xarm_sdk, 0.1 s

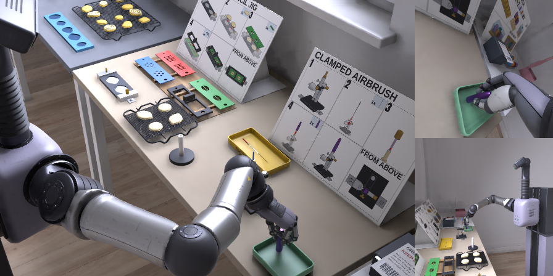R 442 -381 50, 0 0 -100, 42 -91 0, 8, tips 12 28 104, 20 48 105, 5 49 105, -8 36 47. Base. Camera -240 -892 972, 53 59 -61, 74 -68 -1
arm.set_servo_cartesian([442.2, -380.8, 50.1, -179.9, 0.1, 25.1])
arm.set_gripper_position(80)
arm.move_thumb(12.3, 28.1, 104.0)
arm.move_index(19.8, 48.0, 105.2)
arm.move_middle(4.7, 48.5, 105.1)
arm.move_ring(-8.4, 35.9, 46.9)
base.move(0.0, 0.0, 0.0)

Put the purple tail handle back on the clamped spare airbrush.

arm.set_servo_cartesian([442.3, -380.6, 68.2, -179.9, 0.0, 32.0])
arm.set_gripper_position(0)
arm.move_thumb(12.9, 37.4, 101.2)
arm.move_index(19.0, 43.9, 104.0)
arm.move_middle(4.5, 44.3, 103.2)
arm.move_ring(-8.4, 35.9, 46.8)
